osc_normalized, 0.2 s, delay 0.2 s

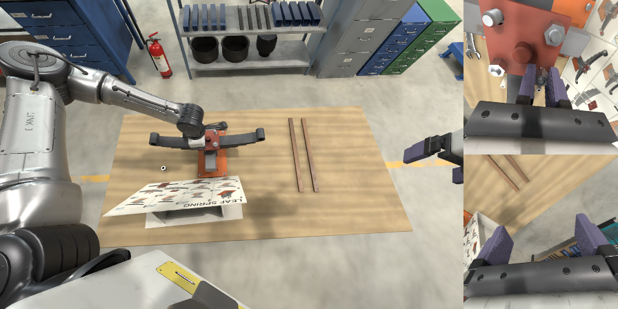R 530 -330 1237, 0 0 -100, 0 -100 0, 94. L 411 270 992, 0 0 -100, -84 -55 0, 18. Base. Camera 211 26 1595, 33 17 -93, 46 -89 0

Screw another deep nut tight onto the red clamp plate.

[0.000, 0.000, 0.000, 0.000, 0.000, 0.000, -1.00, 0.000, 0.000, 0.000, 0.000, 0.000, 0.000, 0.30, 0.000, 0.000, 0.000]
